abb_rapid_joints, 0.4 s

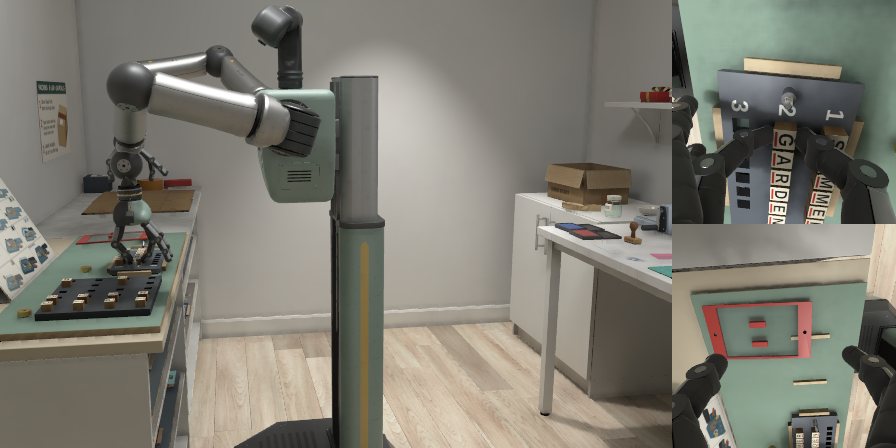R joints 144 49 -147 99 -75 30 -54, 511 -411 202, -1 -1 -100, -100 -1 1, 100, tips 0 -59 145, 23 101 130, 0 58 147, -23 102 129. L joints 108 14 -114 108 -67 14 2, 449 36 50, -5 1 -100, 100 0 -5, 13, tips 0 17 144, 23 -78 145, 0 -14 146, -23 -78 145. Torso joints 658. Base. Camera 216 1772 454, -15 -97 -19, -99 16 0
T_ROB_R: MoveAbsJ [144.4,49.3,-146.5,99.1,-75.2,29.8,-53.9], vmax, fine, tool0;
T_ROB_R: g_MoveTo 99.9;
T_ROB_R: Set_thumb [0.0,-59.4,145.4];
T_ROB_R: Set_index [23.0,101.3,130.4];
T_ROB_R: Set_middle [0.0,58.2,146.6];
T_ROB_R: Set_ring [-23.0,102.2,129.3];
T_ROB_L: MoveAbsJ [108.0,14.1,-114.2,107.8,-66.6,13.6,2.4], vmax, fine, tool0;
T_ROB_L: g_MoveTo 13.1;
T_ROB_L: Set_thumb [0.0,16.8,144.2];
T_ROB_L: Set_index [23.0,-78.0,145.4];
T_ROB_L: Set_middle [0.0,-14.0,145.8];
T_ROB_L: Set_ring [-23.0,-77.6,145.1];
Set_torso [657.9];
Set_base [0.0,0.0,0.0];

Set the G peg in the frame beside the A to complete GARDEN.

T_ROB_R: g_MoveTo 100.0;
T_ROB_R: Set_thumb [0.0,-59.7,145.3];
T_ROB_R: Set_index [23.0,103.2,129.2];
T_ROB_R: Set_middle [0.0,58.6,146.9];
T_ROB_R: Set_ring [-23.0,102.3,129.2];
T_ROB_L: MoveAbsJ [108.1,14.1,-114.1,107.9,-66.7,13.8,2.4], vmax, fine, tool0;
T_ROB_L: g_MoveTo 14.9;
T_ROB_L: Set_thumb [0.0,17.8,144.2];
T_ROB_L: Set_index [23.0,-78.6,144.9];
T_ROB_L: Set_middle [0.0,-15.1,145.9];
T_ROB_L: Set_ring [-23.0,-77.7,145.0];
Set_base [0.0,-0.1,0.0];
